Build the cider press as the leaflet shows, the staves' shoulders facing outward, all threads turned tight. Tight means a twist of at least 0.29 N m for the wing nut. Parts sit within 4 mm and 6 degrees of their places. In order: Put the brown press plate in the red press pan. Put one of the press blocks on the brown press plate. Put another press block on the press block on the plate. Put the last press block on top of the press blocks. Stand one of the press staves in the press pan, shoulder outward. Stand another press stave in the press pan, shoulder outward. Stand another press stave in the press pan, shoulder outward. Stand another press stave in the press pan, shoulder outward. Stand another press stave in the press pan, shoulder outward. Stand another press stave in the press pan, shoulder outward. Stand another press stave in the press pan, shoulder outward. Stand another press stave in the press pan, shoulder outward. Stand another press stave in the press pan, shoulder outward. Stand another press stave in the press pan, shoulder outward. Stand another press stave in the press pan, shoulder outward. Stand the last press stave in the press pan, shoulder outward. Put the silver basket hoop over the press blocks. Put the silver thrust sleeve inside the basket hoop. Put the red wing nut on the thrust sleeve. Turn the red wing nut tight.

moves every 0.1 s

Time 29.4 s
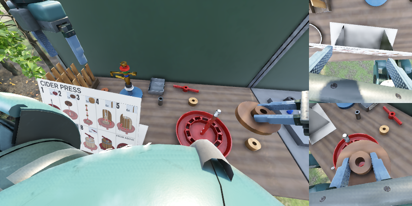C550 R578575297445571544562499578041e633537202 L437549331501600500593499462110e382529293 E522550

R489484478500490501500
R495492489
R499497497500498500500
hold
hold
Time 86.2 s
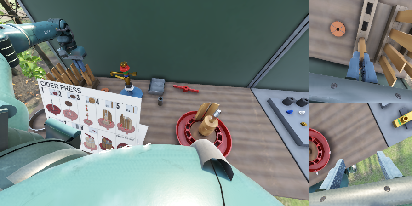C550 R621564267510597524593500462066e629543187 L399600393500600500400500506007e402535318 E522550

L507465497500503500500
L515463494500506500500
L526462489500510500500
L538462484500515500500
L544462481500518500500e494485491
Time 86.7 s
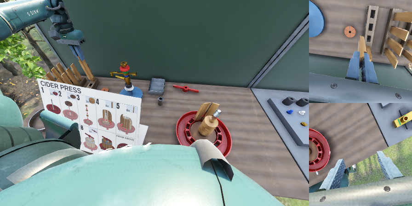C550 R621564267510597524593500462066e629543187 L410579388500600500402500522007e398528314 E522550

L547461480499519500500e499484494
L548461480499519500500e503485498
L549461479499519500500e506485500
L550462479499519499500e509484501
L550463480500520499500e513482504
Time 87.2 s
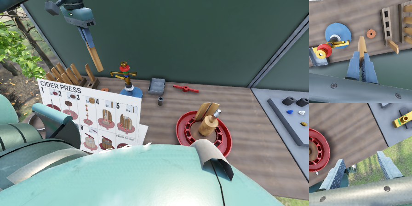C550 R621564267510597524593500462066e629543187 L436558376499600500417499555007e400519312 E522550

L549465480500520500500
L551467478499520500500
L553475477499521499500
L555484477500522499500
L557494476500523500500e524486509
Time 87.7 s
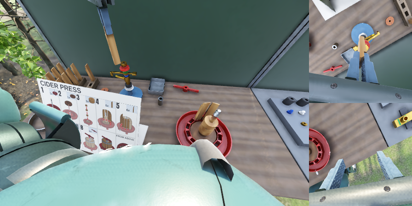C550 R621564267510597524593500462066e629543187 L465543364500600500445499583007e410510316 E522550

L558502476500523500500e527487510
L558505475499523499500e529490511
L559506475499524499500e534491511
L560506475500524500500
L560505475500524500500
